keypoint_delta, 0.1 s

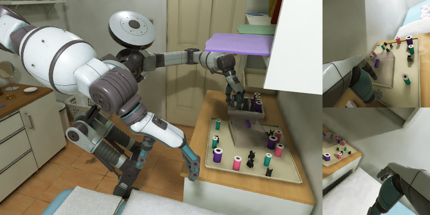R 12 411 455, 0 100 0, 98 0 -20, 119, tips 21 -14 152, 30 130 154, 6 130 155. L 415 564 1134, 1 100 -1, -51 1 86, 20, tips 21 -30 153, 23 -86 155, 9 -54 93. Base. Camera 701, 0 45 89, 100 0 0

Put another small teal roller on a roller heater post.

R500500500 L452503470500500506497500494t500500500i500499500m500500500 B500500500
